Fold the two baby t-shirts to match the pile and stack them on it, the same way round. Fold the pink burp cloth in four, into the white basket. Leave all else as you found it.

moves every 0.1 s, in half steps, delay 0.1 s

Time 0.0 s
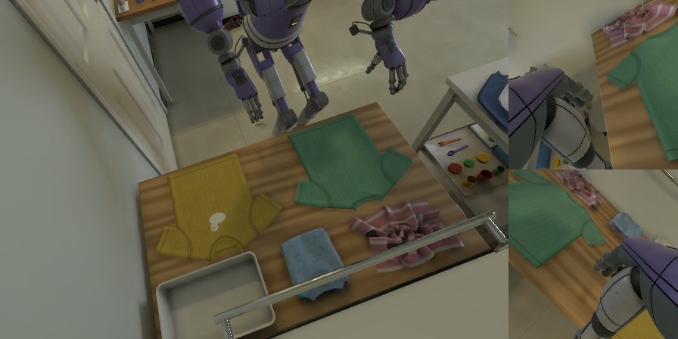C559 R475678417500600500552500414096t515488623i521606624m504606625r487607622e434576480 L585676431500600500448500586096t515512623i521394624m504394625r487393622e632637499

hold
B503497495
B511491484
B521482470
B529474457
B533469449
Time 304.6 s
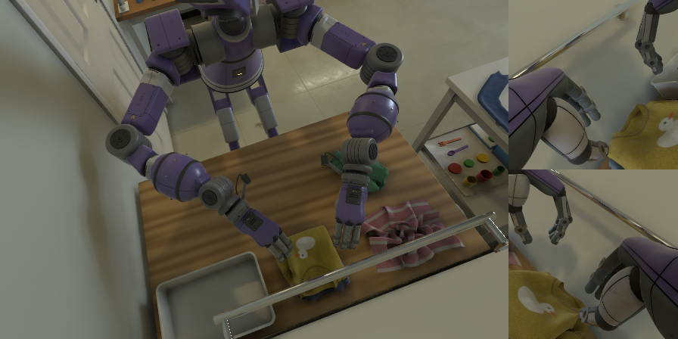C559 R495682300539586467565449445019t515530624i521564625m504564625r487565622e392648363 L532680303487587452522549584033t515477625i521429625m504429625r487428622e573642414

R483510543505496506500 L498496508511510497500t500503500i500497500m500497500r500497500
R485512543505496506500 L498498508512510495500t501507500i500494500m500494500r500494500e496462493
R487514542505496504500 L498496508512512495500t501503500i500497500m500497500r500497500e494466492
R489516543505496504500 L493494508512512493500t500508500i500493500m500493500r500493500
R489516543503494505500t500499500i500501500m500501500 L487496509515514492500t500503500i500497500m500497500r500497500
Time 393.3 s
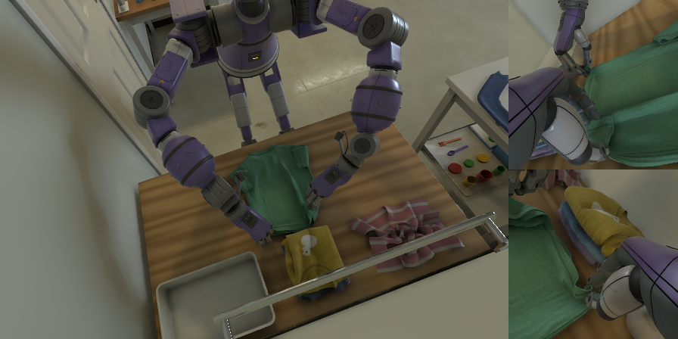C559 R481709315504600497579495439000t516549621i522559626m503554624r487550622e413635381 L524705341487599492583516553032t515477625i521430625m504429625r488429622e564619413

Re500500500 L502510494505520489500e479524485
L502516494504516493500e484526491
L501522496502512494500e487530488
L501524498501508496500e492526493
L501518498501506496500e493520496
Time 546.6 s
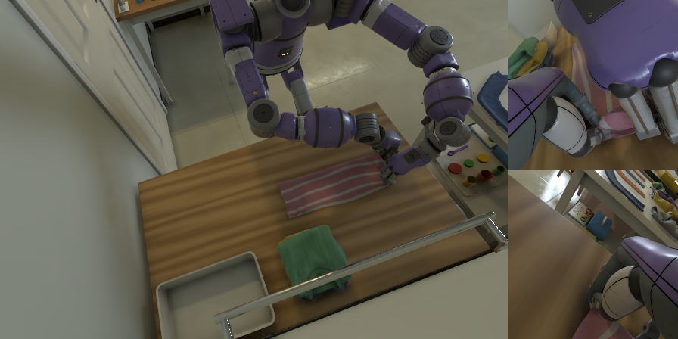C559 R583713384501600495595500531000t509552618i517552623m503558625r487552622e488658384 L586713362487599496593513534000t516458621i521444624m504443624r487445622e617655440

L498510499499500502500t503476488i499516493m500509497r500502500
L498510501499500502500
L498512501499500502500i498516493
L500512500t503475488i498517493r500501500
L500510500
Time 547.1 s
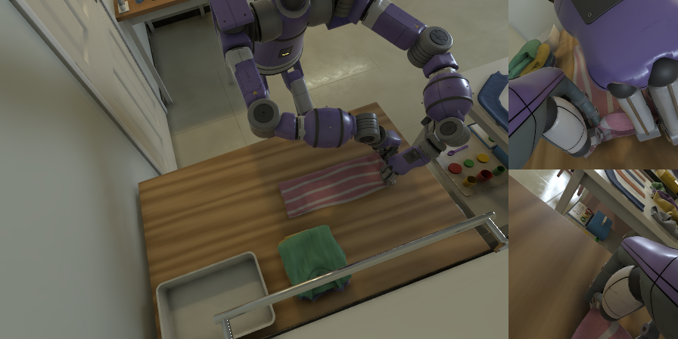C559 R583713384501600495595500531000t509552618i517552623m503558625r487552622e488658384 L585713362485599494593516534000t516458622i522444624m504444624r487448622e617656440

hold
Lt503474487m501509496r500501500
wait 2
R498506499 L499508502503500497500
R498502499501498504500 L498504501504500495500
R498494501500498506500 L498498501505500491500i498518492
R498486501498500508500 L498490501503500489500
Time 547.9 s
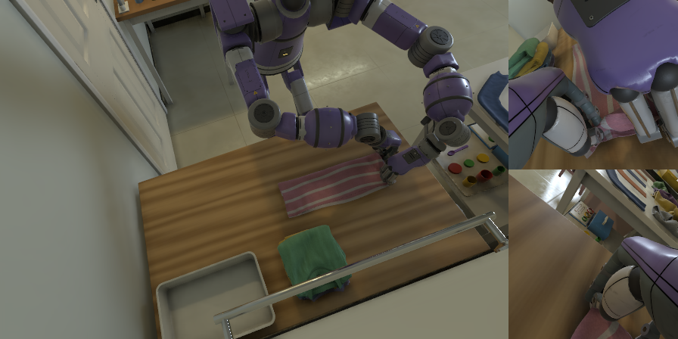C559 R583713384499600495595503532000t509552618i517552623m503558626r487552622e488658384 L585713362489599497593512535000t517458622i524444625m505444625r487448622e617654440

R498478501 L498480501503500489500
R498476499499500504500r500499500 L496476501503500490500i492515493m500508496r500501500
R494476498 L496476499502500492500t502475487i491514494
R494474498500500500500 L497476497504500493500i493516494m500508497
R494474498501500496500 L495474496504500495500i498519492
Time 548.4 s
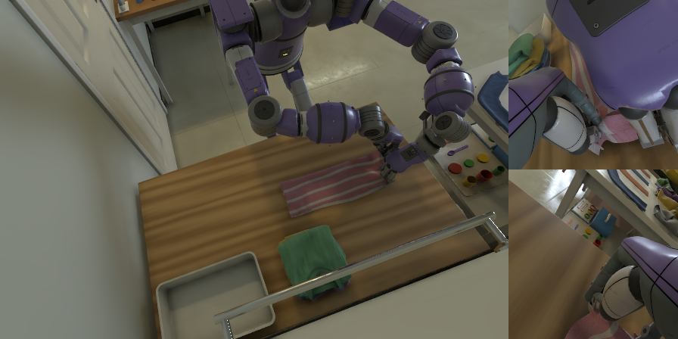C559 R582707384496600494595506532000t509552618i517552623m503558626r487552622e488654383 L585707362497600500594503535000t515456621i522444625m504446624r487449622e618649439

R494476498 L492476498501500496500r500501500
R492478498501500496500 L494476498t504475487i495519491m501509496
R492480498501500496500 L494480498501500498500i491515493r500501500
R494486498502500494500i502486494 L494484498i492516493
R496490501 L496490499i495519492r500501500
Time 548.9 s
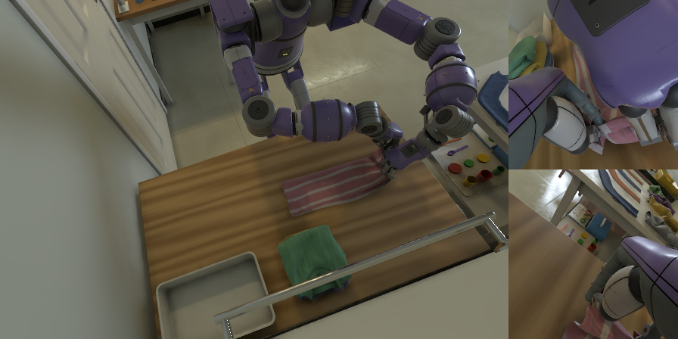C559 R580701383500600495595502532000t509552618i518552623m503558626r487552622e485653382 L583702361500600500594500535000t513455621i523445625m504446625r487450622e618647438

Rt509517491 Lt505476488i496519491
L500498500m501510495
Lt505475487i494519491
Lm500511495
R500500500 Lm500511495r500501500
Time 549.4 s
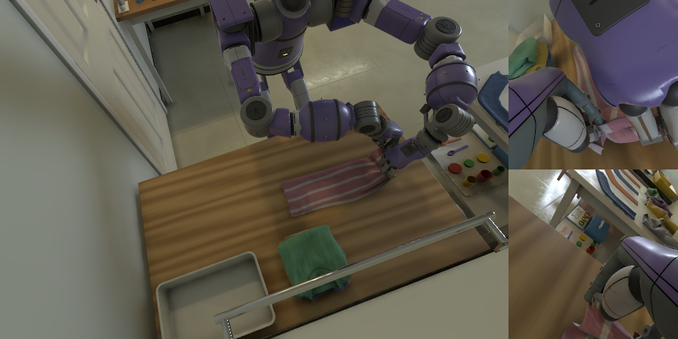C559 R580701384501600495595501532000t510552618i518551623m503558626r487552622e484653382 L583701361500600501594500535000t515454622i526445626m505445625r487451622e618646438

R496496499501500498500 L496496499501500498500
R493490496 L490490497
R485484493501500498500 L485484495501500498500
R481478492501500496500 L481478494501500496500m501511495e495482490
R476474491502500494500 L475474492499500496500e494474486
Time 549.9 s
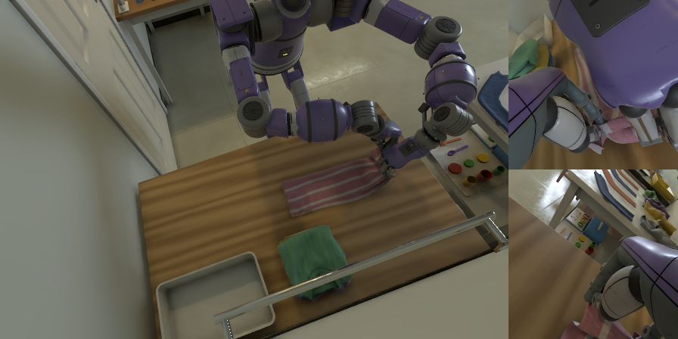C559 R577697382503600496595499532000t510552618i518551623m503558626r487551622e480652381 L580698361502600501594498535000t515454622i527446626m503446625r487452622e617644437

R472474489502500494500 L471472491499500496500e493478489
R470476489501502496500 L469474491502500494500t505475487
R469478491503502497500 L467476490502500494500
R467480490504500495500e462492495 L466480490501500496500
R466482490502500494500 L466482490501500496500
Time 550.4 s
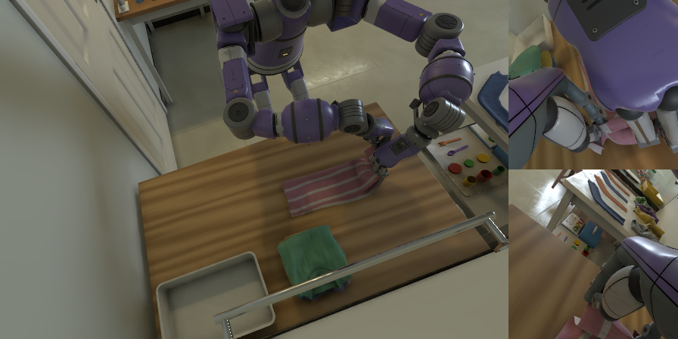C559 R569691380508600498595493531000t510552618i518551623m503558626r487551622e471650379 L572691358506600502594494535000t515454622i527446626m503446626r487452622e614639432

R466482490502500494500 L466482490502500494500
R464482489 L464482489502500494500t505474486i493519491
R462486486501500496500 L462484486502500494500
R462488486502500494500 L464486487501500496500
R466490490504498495500 L466490490501500496500i497521490
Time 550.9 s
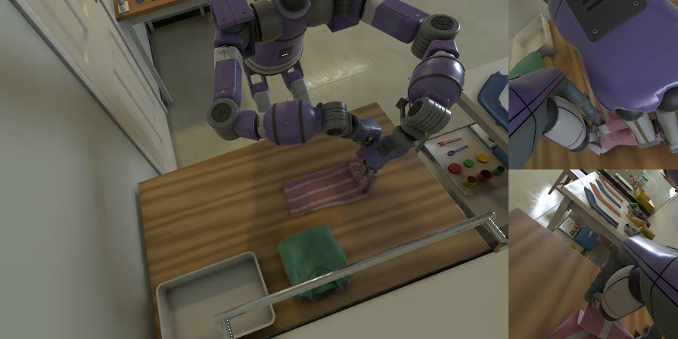C559 R561687377512599498594489531000t510552618i518551623m503558626r487551622e462650379 L563687355511599503593489535000t512454622i522445626m503446626r487452622e609637428

R469490491503498497500 L468490488501500496500e476484482
R477494493501500498500 L476494491501500496500t507475487
R483496495501500498500 L483496495
R492500500 L492500498
hold
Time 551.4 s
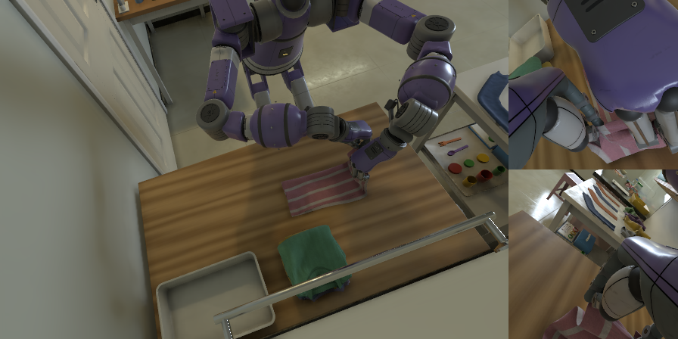C559 R554685374515599500594486531000t510552618i518551623m503558626r487552622e454650380 L557685353513599504593486534000t512454622i521444626m502445626r487452622e604634423

hold
hold
B500496500
B500490500
B500484500
B500478500
